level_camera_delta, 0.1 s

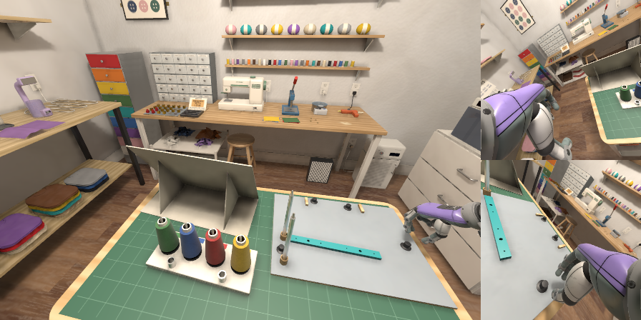R 533 496 365, 0 100 0, -35 0 94, 26, tips 15 27 124, 23 67 125, 6 67 125, -10 40 66. L -471 119 140, 0 100 0, 20 0 -98, 40, tips 15 -9 116, 15 -84 116, 7 -43 74, -10 -40 66. Base. Camera 560, 0 54 84, 100 0 0

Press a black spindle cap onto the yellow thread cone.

R492508497500500500501t500500500i501500500m500500500r500500500 L500500500500500500499t500500499i500500500m500500500r500500499 B500500500
